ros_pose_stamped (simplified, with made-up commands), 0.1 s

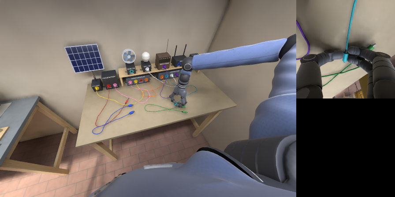R 580 -401 852, -17 11 -98, -86 -51 9, 9, tips 0 -17 156, 15 15 158, -15 15 159. Base. Head -15 49. Camera 130 -28 1546, 63 -17 -76, -26 -97 0
pose: {position: {x: 0.5804, y: -0.4008, z: 0.8521}, orientation: {x: -0.862, y: 0.497, z: 0.100, w: 0.004}}
gripper: {position: 0.0095}
thumb: {thumb_x: 0.0000, thumb_y: -0.0169, thumb_z: 0.1564}
index: {index_x: 0.0152, index_y: 0.0146, index_z: 0.1576}
middle: {middle_x: -0.0152, middle_y: 0.0155, middle_z: 0.1594}
base: {forward: 0.0000, left: 0.0000, turn_left: 0.000}
head: {pan: -0.260, tilt: 0.856}

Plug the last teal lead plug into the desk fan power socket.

pose: {position: {x: 0.5800, y: -0.4007, z: 0.8500}, orientation: {x: -0.862, y: 0.497, z: 0.102, w: 0.005}}
gripper: {position: 0.0065}
thumb: {thumb_x: 0.0000, thumb_y: -0.0160, thumb_z: 0.1562}
index: {index_x: 0.0152, index_y: 0.0121, index_z: 0.1586}
middle: {middle_x: -0.0152, middle_y: 0.0125, middle_z: 0.1583}
